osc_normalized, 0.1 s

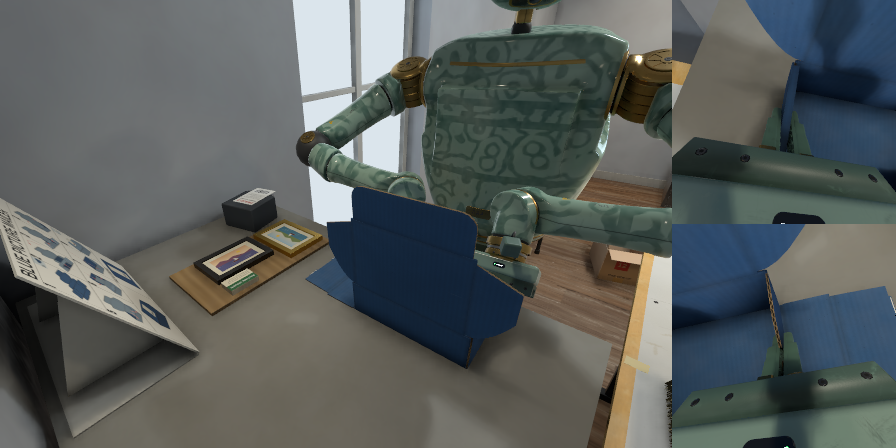R 450 -109 23, 58 -3 -81, -2 -100 2, 3. L 457 115 44, 62 2 -78, -4 -100 -5, 10. Base. Camera 915 194 474, -67 -57 -48, -62 78 -5

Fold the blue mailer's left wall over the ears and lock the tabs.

[0.000, 0.000, 0.000, 0.000, 0.000, 0.000, 1.00, 0.000, 0.001, -0.001, 0.045, -0.003, 0.000, 0.56, 0.000, 0.000, 0.000]
